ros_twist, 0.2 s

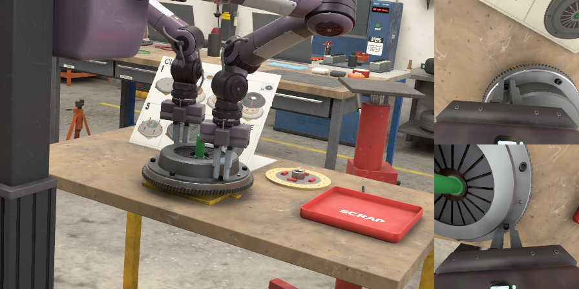R 350 -200 872, 0 0 -100, 34 -94 0, 12. L 474 7 872, 0 1 -100, 34 -94 0, 12. Base. Camera -870 -909 1296, 83 50 -24, 53 -84 9

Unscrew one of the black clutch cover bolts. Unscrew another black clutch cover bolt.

right_twist: {linear: {x: 0.007, y: -0.006, z: -0.002}, angular: {x: -0.04, y: 0.00, z: 1.30}}
right_gripper: {position: 0.000}
left_twist: {linear: {x: -0.005, y: 0.010, z: -0.001}, angular: {x: -0.03, y: 0.01, z: 1.30}}
left_gripper: {position: 0.000}
cmd_vel: {linear: {x: 0.000, y: 0.000}, angular: {z: 0.00}}
